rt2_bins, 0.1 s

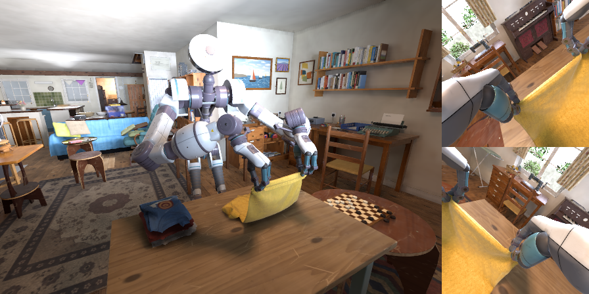R 776 6 963, -2 5 -100, 91 41 0, 0, tips 22 55 151, 34 69 154, 6 66 153. L 723 256 962, 0 -4 -100, -100 0 0, 0, tips 23 -53 151, 29 -71 154, 5 -66 152. Base. Camera 1388 -336 1308, -92 30 -27, 31 95 -2

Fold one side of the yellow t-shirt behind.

0 134 129 121 127 128 127 255 128 128 128 128 128 128 128 128 128 134 129 121 129 128 130 255 128 128 128 128 128 128 128 128 128 128 128 128
